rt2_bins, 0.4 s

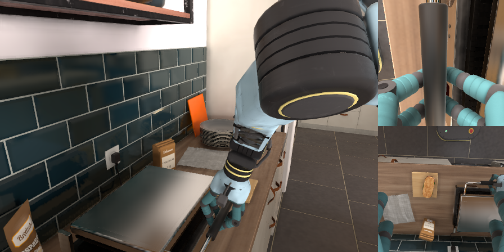R 372 -177 555, 0 0 -100, 0 100 0, 112, tips 19 -66 131, 19 66 131, -19 66 131, -19 -66 131. L 473 90 137, 28 -2 -96, 96 -5 28, 4, tips 19 9 128, 19 -11 130, -19 -11 129, -19 5 127. Camera 342 596 540, 36 -88 -31, -93 -37 -1

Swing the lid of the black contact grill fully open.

0 128 128 128 128 128 128 0 128 128 128 128 128 128 128 128 128 128 128 128 151 127 188 127 106 127 217 128 136 131 128 113 134 128 113 134 128 141 134
